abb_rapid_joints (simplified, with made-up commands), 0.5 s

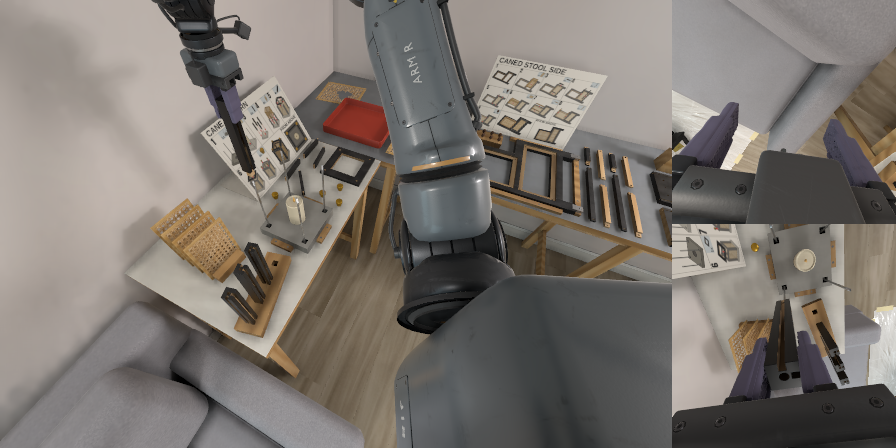R joints -19 139 0 78 -75 50 26, 435 -589 461, 0 0 -100, -93 38 0, 30. L joints 44 -11 -6 64 -11 -109 23, 634 97 176, 0 0 -100, 0 -100 0, 94. Torso joints 531. Base. Head -86 55. Camera 165 -72 794, 4 -58 -82, -100 -7 0
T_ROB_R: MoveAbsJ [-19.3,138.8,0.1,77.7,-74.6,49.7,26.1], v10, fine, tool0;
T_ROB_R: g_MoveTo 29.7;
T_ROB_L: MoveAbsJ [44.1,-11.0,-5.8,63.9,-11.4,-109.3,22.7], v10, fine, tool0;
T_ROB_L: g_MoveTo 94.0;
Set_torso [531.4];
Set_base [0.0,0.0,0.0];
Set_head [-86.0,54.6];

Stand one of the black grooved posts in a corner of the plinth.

T_ROB_R: MoveAbsJ [-19.4,137.2,0.6,78.7,-73.9,48.3,27.6], v30, fine, tool0;
T_ROB_R: g_MoveTo 0.3;
Set_head [-85.9,54.6];
